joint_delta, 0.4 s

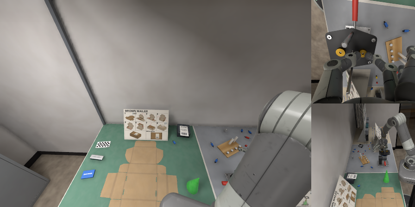R joints 5 21 -44 119 11 53 -95, 407 -306 242, 7 1 -100, 96 29 7, 9, tips 0 -18 175, 30 116 164, 0 15 177, -30 116 164. Torso joints 842. Base. Camera 22 181 904, 75 22 -62, 28 -96 0

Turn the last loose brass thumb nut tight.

R469548408492615578821491t500507498i500490507m500491497r500491506 B500500500
